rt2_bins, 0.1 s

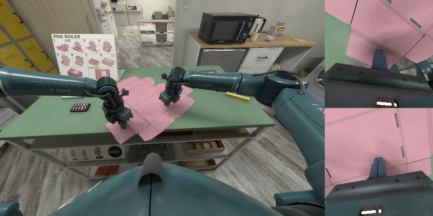R 547 -66 878, 31 11 -95, 60 -79 10, 0. L 413 151 875, 0 0 -100, -53 -85 -1, 0. Base. Head -4 45. Camera 109 -5 1289, 70 -5 -71, -7 -100 0

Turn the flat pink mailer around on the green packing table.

0 128 126 128 127 129 126 243 120 121 128 128 128 121 255 128 128 128 128 128
